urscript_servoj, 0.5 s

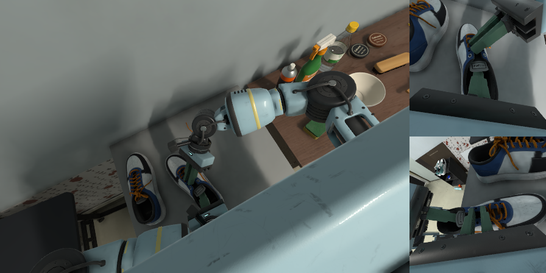R joints 104 28 -97 90 -51 56 -48, 447 14 102, -34 66 -66, 93 16 -32, 13. L joints 112 12 -114 135 32 -94 -60, 375 11 92, 67 -14 -73, -19 -98 2, 0. Torso joints 441. Base. Camera 307 -37 744, 33 -11 -94, -59 -80 -11
servoj([1.8145, 0.4802, -1.7014, 1.5659, -0.8869, 0.9714, -0.8346]) # right
rq_move(225) # right
servoj([1.9479, 0.2079, -1.9915, 2.3575, 0.5672, -1.6381, -1.0521]) # left
rq_move(255) # left
set_torso([0.441])
set_base([0.000, 0.000, 0.0000])

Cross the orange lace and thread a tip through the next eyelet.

servoj([1.8188, 0.4994, -1.7053, 1.6045, -0.8952, 0.9583, -0.8180]) # right
set_base([0.000, 0.000, -0.0001])
